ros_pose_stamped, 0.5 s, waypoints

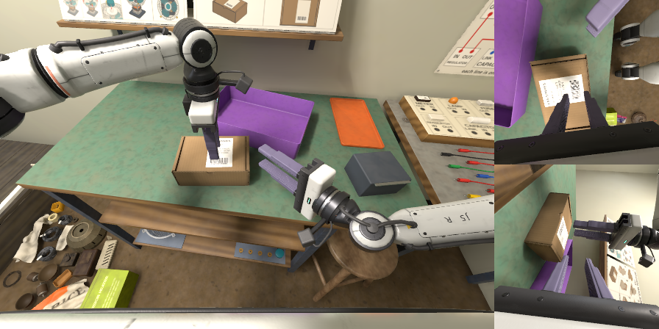R 456 -45 152, 76 63 -14, 12 7 99, 38. L 505 87 129, 0 0 -100, -100 -2 0, 34. Base. Head 0 52. Camera 145 0 516, 62 0 -78, 0 -100 0
right_pose: {position: {x: 0.4561, y: -0.0454, z: 0.1515}, orientation: {x: 0.331, y: 0.678, z: 0.597, w: 0.272}}
right_gripper: {position: 0.0380}
left_pose: {position: {x: 0.5048, y: 0.0871, z: 0.1290}, orientation: {x: -0.713, y: 0.702, z: 0.001, w: 0.001}}
left_gripper: {position: 0.0338}
base: {forward: 0.0000, left: 0.0000, turn_left: 0.000}
head: {pan: -0.001, tilt: 0.902}

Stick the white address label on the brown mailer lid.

right_pose: {position: {x: 0.4566, y: -0.0894, z: 0.1928}, orientation: {x: 0.331, y: 0.678, z: 0.597, w: 0.272}}
right_gripper: {position: 0.0395}
left_pose: {position: {x: 0.5107, y: 0.1654, z: 0.1932}, orientation: {x: -0.713, y: 0.702, z: 0.001, w: 0.001}}
left_gripper: {position: 0.0500}
base: {forward: 0.0002, left: 0.0002, turn_left: 0.000}
